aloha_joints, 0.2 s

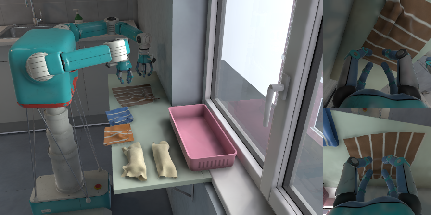R joints 101 12 -84 83 98 -77 35, 391 86 115, 1 4 -100, 59 81 4, 33, tips 0 -23 123, 24 0 123, 0 23 123, -23 0 123. L joints 86 47 -79 88 -85 83 -43, 511 175 113, -2 -3 -100, -19 -98 3, 34, tips 0 24 123, 23 0 123, 0 -24 123, -23 0 123. Torso joints 382. Base. Camera 376 -1494 768, 12 88 -47, 99 -15 -1
[1.505, 0.825, -1.371, 1.531, -1.482, 1.443, -0.756, 0.27, 0.000, 0.024, 0.123, 0.023, 0.000, 0.123, 0.000, -0.024, 0.123, -0.023, 0.000, 0.123, 1.767, 0.217, -1.467, 1.442, 1.702, -1.343, 0.614, 0.26, 0.000, -0.023, 0.123, 0.024, 0.000, 0.123, 0.000, 0.023, 0.123, -0.023, 0.000, 0.123, 0.382, 0.000, 0.000, 0.000]

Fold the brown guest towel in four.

[1.500, 0.798, -1.378, 1.505, -1.497, 1.436, -0.890, 0.27, 0.000, 0.024, 0.123, 0.024, 0.000, 0.123, 0.000, -0.024, 0.123, -0.023, 0.000, 0.123, 1.783, 0.176, -1.492, 1.424, 1.720, -1.327, 0.641, 0.27, 0.000, -0.023, 0.124, 0.024, 0.000, 0.123, 0.000, 0.024, 0.123, -0.024, 0.000, 0.123, 0.382, 0.000, 0.000, 0.000]
